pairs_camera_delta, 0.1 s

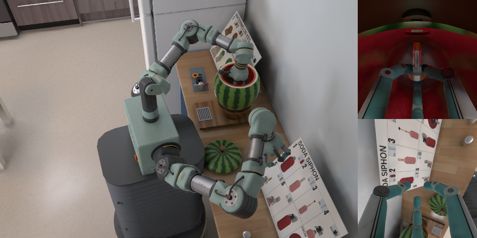R 365 149 1403, 37 61 70, -91 6 42, 33, tips 0 -25 146, 21 12 146, -21 12 146. L 277 -149 1838, -8 66 75, -64 -61 47, 18, tips 0 16 146, 15 -9 146, -16 -9 146. Base. Camera 2286, -3 -65 -76

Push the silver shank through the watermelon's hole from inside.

R: position x=+0 y=+0 z=+0 grip=-1 thumb thumb_x=+0 thumb_y=+0 thumb_z=+0 index index_x=+0 index_y=+0 index_z=+0 middle middle_x=+0 middle_y=+0 middle_z=+0 | L: position x=-15 y=+1 z=-2 rotation rx=+0.3 ry=+0.2 rz=-0.3 grip=-15 thumb thumb_x=-1 thumb_y=-10 thumb_z=-5 index index_x=-12 index_y=+1 index_z=-5 middle middle_x=+19 middle_y=+14 middle_z=-13 | base forward=+0 left=+0 turn_left=+0.0
